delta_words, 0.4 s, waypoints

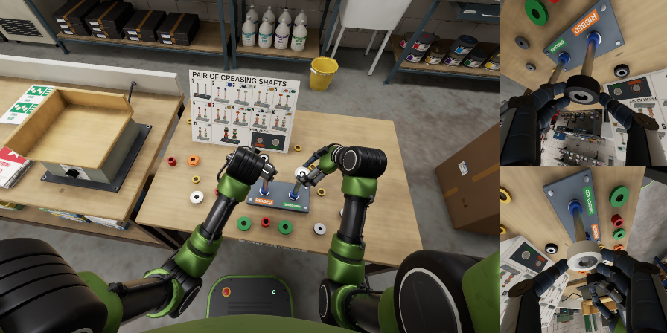R 182 646 373, -50 86 9, -34 -10 -94, 41, tips 0 -30 144, 12 31 146, -12 26 146. L 51 646 390, 48 84 26, -63 13 76, 41, tips 0 29 145, 12 -31 147, -12 -27 146. Base. Head 0 58. Camera 857, 0 85 52, 100 0 0

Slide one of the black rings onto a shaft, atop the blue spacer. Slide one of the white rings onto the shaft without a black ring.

R down 67 tipaway 0 close 14t500518495i500481495m500486496 L down 67 tipleft 2 close 16t500483495i500520495m500513496 B500500500
